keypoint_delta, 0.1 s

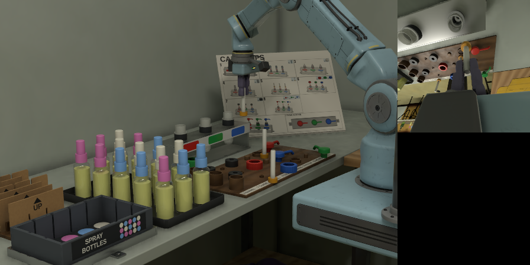R 126 328 1963, -1 100 1, 63 0 78, 11. Base. Camera 1298, 0 22 97, 100 2 0

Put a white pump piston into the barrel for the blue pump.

R474478512503500503497500496 B500500500
